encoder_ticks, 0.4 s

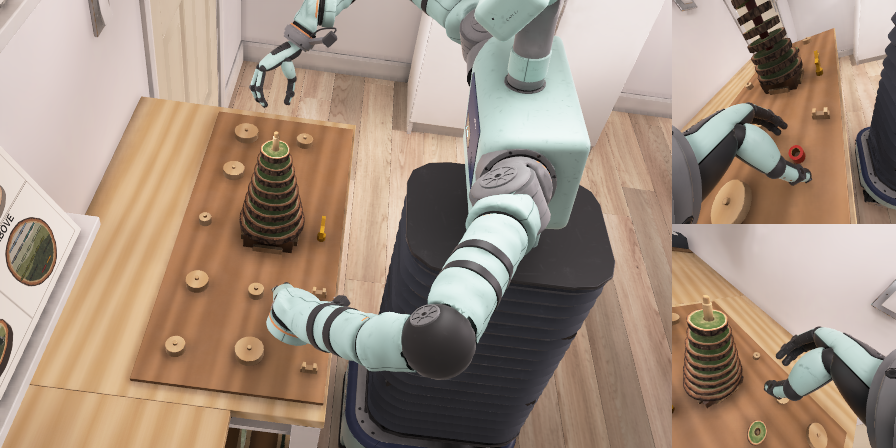R joints 79 73 -61 121 94 -60 78, 474 -106 246, -13 38 -91, 95 31 0, 33, tips 12 17 104, 20 62 105, 6 62 106. L joints 65 88 -91 113 141 -32 -37, 373 256 46, -28 -22 -93, -61 79 0, 64, tips 13 -1 105, 18 -77 106, 3 -77 106. Torso joints 243. Base. Camera 347 1019 1083, -2 -69 -72, -99 -8 10
2946,2874,1353,3428,3122,1363,2938,33,12,17,104,20,62,105,6,62,106,2784,3044,1015,3339,3658,1683,1631,64,13,-1,105,18,-77,106,3,-77,106,243,0,0,2048

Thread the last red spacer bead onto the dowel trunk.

2929,2875,1351,3433,3101,1375,2936,54,12,4,105,20,75,105,6,75,106,2756,3022,1021,3320,3654,1698,1608,45,13,-11,105,18,-68,106,3,-66,106,243,0,0,2048
